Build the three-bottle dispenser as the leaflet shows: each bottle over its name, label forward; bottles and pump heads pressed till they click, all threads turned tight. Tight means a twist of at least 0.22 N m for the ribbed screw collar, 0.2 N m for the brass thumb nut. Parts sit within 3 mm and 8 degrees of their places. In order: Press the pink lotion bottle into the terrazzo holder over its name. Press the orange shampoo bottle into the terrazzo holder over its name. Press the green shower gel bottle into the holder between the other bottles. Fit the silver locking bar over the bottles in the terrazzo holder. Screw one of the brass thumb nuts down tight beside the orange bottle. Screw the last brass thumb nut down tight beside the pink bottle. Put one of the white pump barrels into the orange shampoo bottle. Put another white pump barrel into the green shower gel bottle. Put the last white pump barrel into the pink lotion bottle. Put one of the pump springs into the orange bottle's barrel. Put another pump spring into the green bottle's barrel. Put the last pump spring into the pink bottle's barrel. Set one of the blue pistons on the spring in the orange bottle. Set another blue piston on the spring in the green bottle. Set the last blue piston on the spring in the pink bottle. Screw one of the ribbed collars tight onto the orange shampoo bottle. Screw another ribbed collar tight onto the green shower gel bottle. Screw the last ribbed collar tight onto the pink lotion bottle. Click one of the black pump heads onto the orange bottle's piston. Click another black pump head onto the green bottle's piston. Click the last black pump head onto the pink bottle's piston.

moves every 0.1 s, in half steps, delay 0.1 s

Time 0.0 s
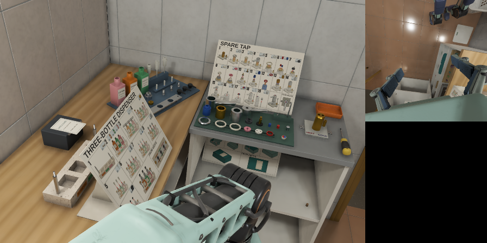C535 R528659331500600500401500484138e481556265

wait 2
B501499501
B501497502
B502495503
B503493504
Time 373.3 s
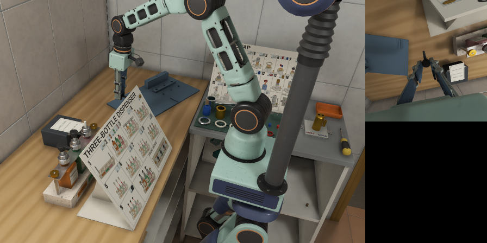C535 R450672536491600502473500404024e522565490

R439470393500490500500
R443468392497492499500
R448470389497492499500
R458472396500494500500
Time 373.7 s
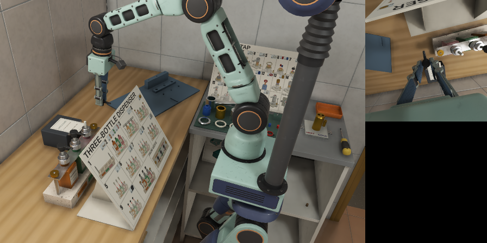C535 R436664510492600501479500402024e519564480

R467474401498494501500
R477480416
R484490437500498500500
R491506458500498500500
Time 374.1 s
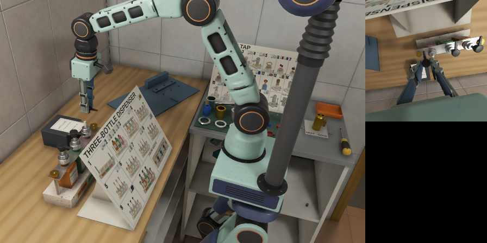C535 R430660491492600501482500402024e518564473

R495518474
R497518488
R498512496
hold
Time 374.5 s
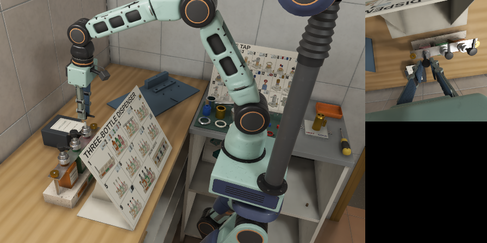C535 R429663488492600501483500401024e517565473

hold
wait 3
R500502500500498500500
R502504499
R502508499
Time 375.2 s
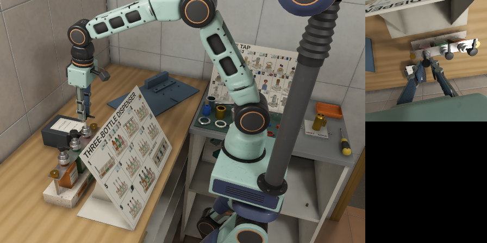C535 R429663488492600501483500401024e517565473

R500510500
R500514500
R502518499
R502520499
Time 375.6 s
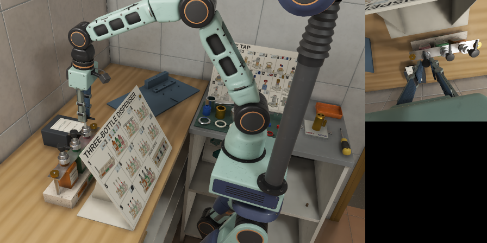C535 R429665488492600501484500401024e516565473

R502526499
R500530500
R502532499
R502526499
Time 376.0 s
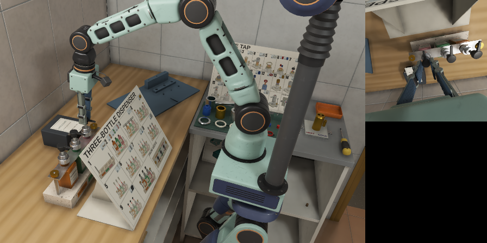C535 R429668488491600501484500401024e516565473

R502524499
R502518499
R502508499
R502500499
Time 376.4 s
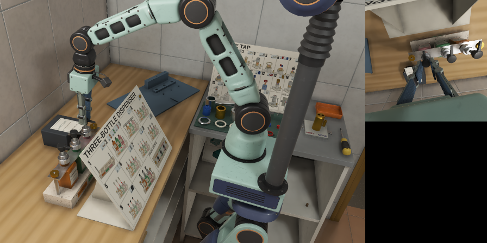C535 R429668488490600501484500401024e516565473

R502494499
R500494500500500500500
R500494500
hold
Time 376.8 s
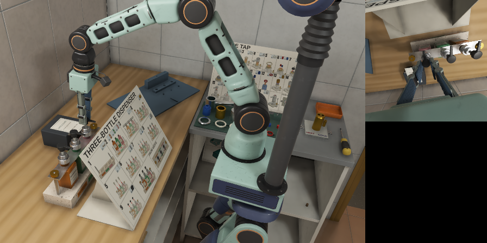C535 R430668487492600501484500401024e516565473

hold
R500498500
R500502500500500500512
hold
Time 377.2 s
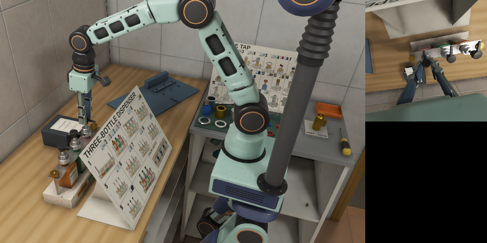C535 R430668488491600501484500401024e516565473

hold
hold
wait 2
R502490499
R504476498500498500510
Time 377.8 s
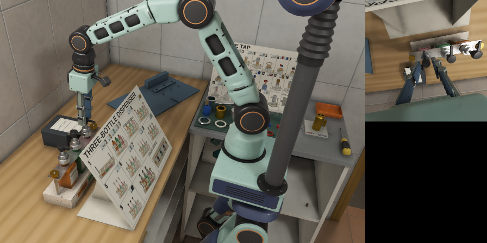C535 R430668488492600501484500401036e516565473

R512456488499490498500
R524438479500482496527
R537424469500476496500
R546416461499470494521
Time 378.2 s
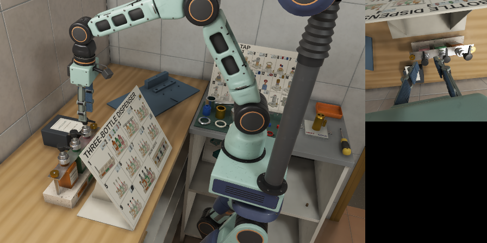C535 R433656484493600500493500400063e523561472

R546422461501470493500
R538430466501474493516
R532444473501478493500
R524456481499482494506
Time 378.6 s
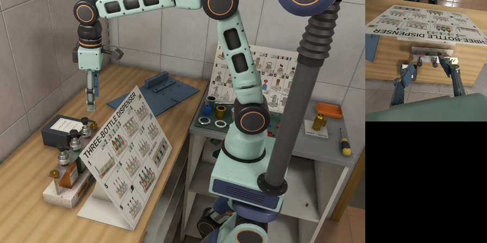C535 R442640476497600500514500401085e532557470

R517468484500488496500
R512478488501492497500
R508486492499494498500
R505492496
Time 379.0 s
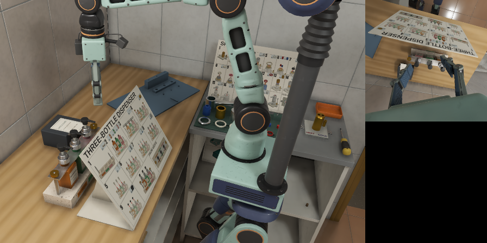C535 R446633473499600500523500403089e534556469

hold
hold
hold
hold
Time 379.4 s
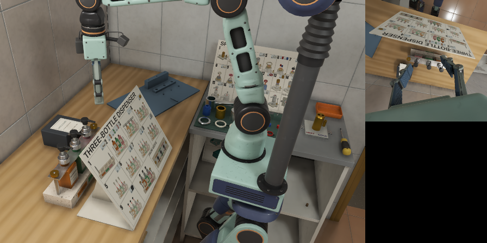C535 R447633473500600500523500403089e534556469

hold
hold
hold
hold
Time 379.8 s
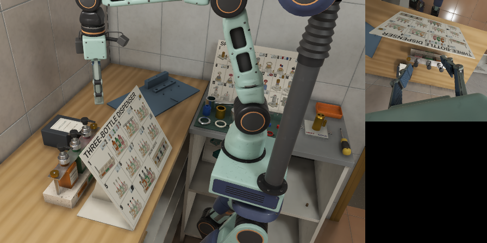C535 R446633473500600500523500403089e534556469

hold
hold
hold
hold
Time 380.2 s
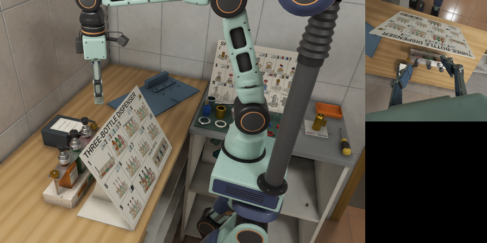C535 R446633473500600500523500403089e534556469

done
